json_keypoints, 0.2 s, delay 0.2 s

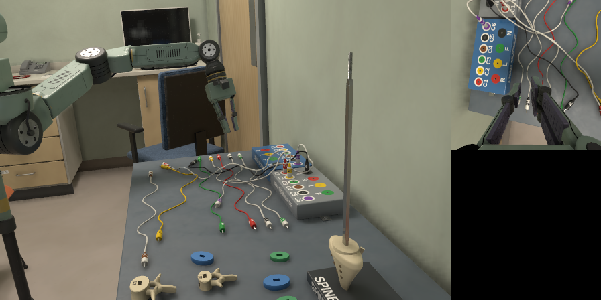R 810 206 890, 18 -29 -94, -98 -14 -14, 19. Base. Camera 608 -1082 1221, 13 94 -30, 99 -16 -6
{"arm": {"points": [788.8, 240.7, 1002.6, 828.9, 208.4, 892.5, 790.7, 203.0, 887.0]}, "base": [0.0, 0.0, 0.000]}

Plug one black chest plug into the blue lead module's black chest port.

{"arm": {"points": [803.6, 255.6, 959.7, 828.2, 250.0, 840.7, 789.3, 249.3, 839.1]}}
